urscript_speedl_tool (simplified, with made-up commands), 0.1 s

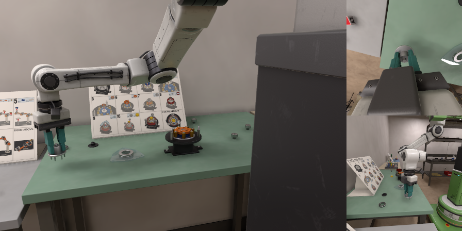R -376 317 756, 0 100 0, 72 0 69, 24. Base. Camera 389, 0 28 96, 100 1 0

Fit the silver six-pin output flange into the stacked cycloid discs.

speedl(in_tool([-0.071, 0.194, -0.080, 0.01, 0.01, 0.09]), a=5)
rq_move(255)
set_base([0.000, 0.000, 0.00])
